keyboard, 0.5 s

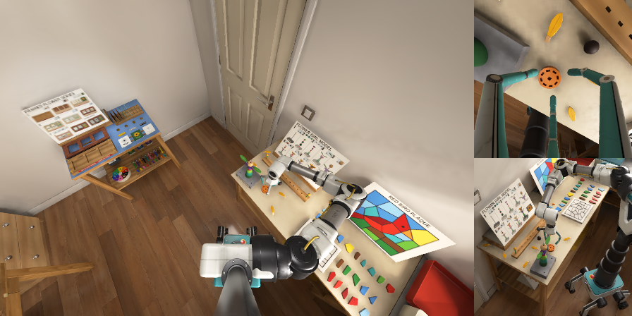R 217 1105 381, 0 100 -1, 72 0 -70, 72, tips 0 -43 200, 37 21 200, -37 22 200. Base. Camera 1155, 0 87 49, 100 1 0

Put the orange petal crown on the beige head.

> a6 f2 s1 e1
